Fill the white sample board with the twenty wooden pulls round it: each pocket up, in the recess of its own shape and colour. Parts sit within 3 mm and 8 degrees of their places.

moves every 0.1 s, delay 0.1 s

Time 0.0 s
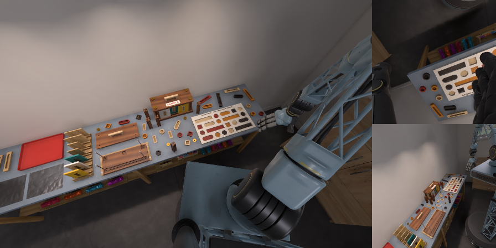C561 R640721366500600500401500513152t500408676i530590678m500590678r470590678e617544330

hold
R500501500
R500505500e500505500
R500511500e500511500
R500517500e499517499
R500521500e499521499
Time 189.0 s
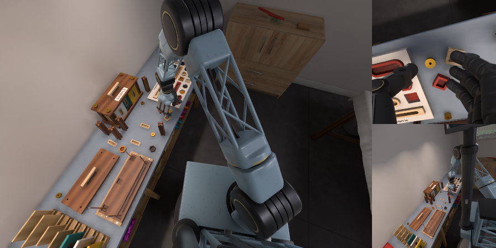C561 R471720400500600501437500422058t500458676i530537678m500540678r470536678e501554344

R492509481500506500500t500505499i500498499m500498499r500497499e488502494
R496510491t500503500i500499500m500499500r500499500
R499509498t500502500i500499500m500498500r500499500
R499505500t500504499i500498500m500496500r500498500
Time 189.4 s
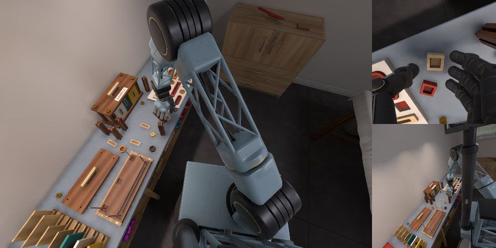C561 R467724391500600501430500428052t500461676i530535678m500537678r470535678e496554341

Rt500501500i500501500m500499500r500501500
Ri500501500
Ri500501500
R501501500m500501500
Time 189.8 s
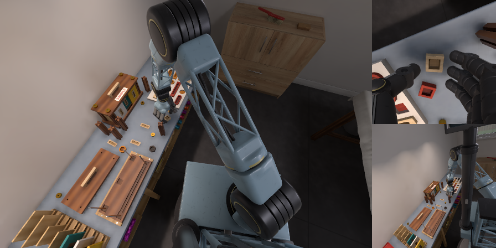C561 R467725391500600500431500428049t500463676i530536678m500535678r470535678e495555341

R501504499
R501509499
R500513499500501500500
R500515500
R500512500
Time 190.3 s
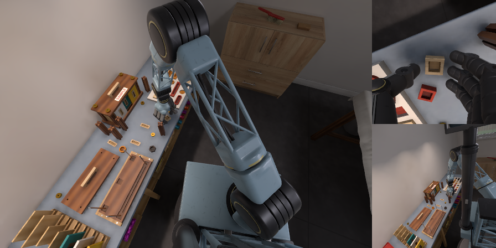C561 R467728391500600500430500428050t500462676i530536678m500535678r470536678e495557343

R501508500
R501504499
hold
R500500500
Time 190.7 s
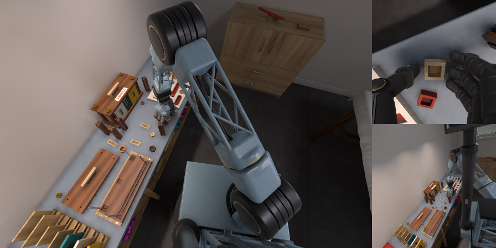C561 R467732391500600500430500429050t500462676i530536678m500535678r470536678e494560344

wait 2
Rt500503500i500497500m500496500r500497500
Rt500507500i500493500m500493500r500493500
Rt500510500i500490500m500490500r500490500
Rt500505500i500495500m500495500r500495500
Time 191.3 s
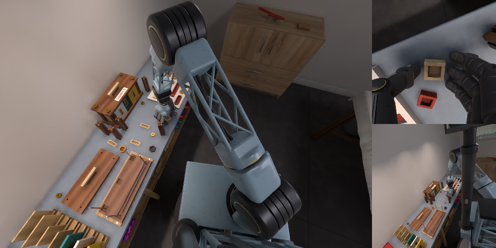C561 R467732391500600500430500429045t500464676i530533678m500533678r470533678e494560344

Rt500505500i500495500m500495500r500495500
Rt500501500i500501500m500499500r500499500
Rt500504499i500499500m500497499r500499500
Rt500507498i500498499m500496498r500498499
R500494500
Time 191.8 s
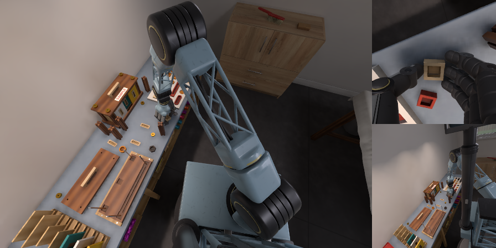C561 R467732391500600500430500429035t500470676i530527678m500528679r470526678e494560344

R500484500i500497499m500494498r500497499
R499477508500502500500m500493499
R497477520499506500500
R496480537499512500500
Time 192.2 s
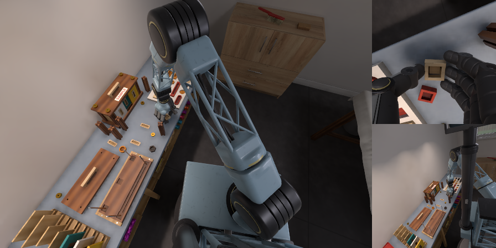C561 R467727392500600501429500429034t500472675i530525677m500529678r470524677e495556343

R496482553500517500500m500492498e499510507
R500482564500521500500e498517511
R504484570500523500500
R511488571500525500500
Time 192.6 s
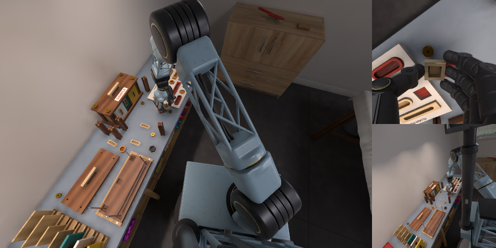C561 R465719410500600500416500446034t500472675i530524677m500529679r470524677e496559345

R517492570501525500500
R523496567501525500500
R530500566501525500500e511537526
R536504562501525500500e514540527
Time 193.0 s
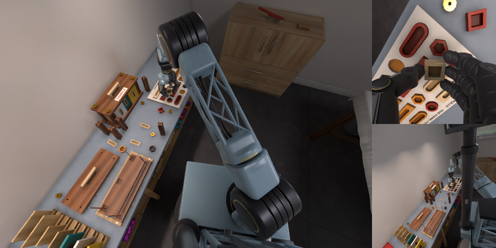C561 R471715439500600499403500478034t500472675i530524677m500529678r470524677e498571354

R542507559501525500500e519541527
R546509555501524501500e523542527
R548511551501522501500e526543526
R545512541501519500500
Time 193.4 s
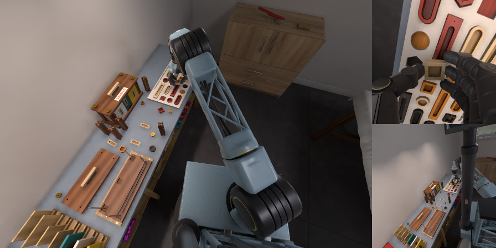C561 R487717463500600499401500512034t500472675i530524677m500529678r470524677e505588365

R538511530501515500500
R525511518501509500500
R513513509501504500500
R504512502
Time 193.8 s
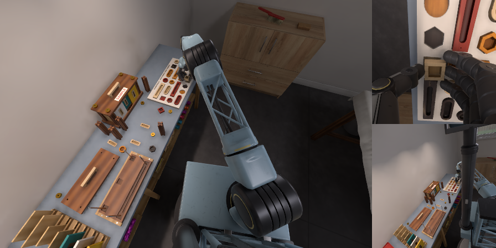C561 R502722476500600499406500533034t500472675i530524677m500529678r470524677e514602373

hold
R500500500
R500499500
hold
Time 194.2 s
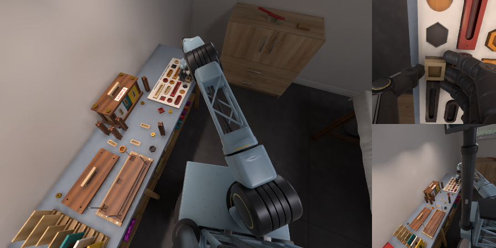C561 R502725477500600500406500534034t500472675i530524677m500529678r470524677e515604374

hold
R500501499500501500500
R499504499500502500500
R499505499
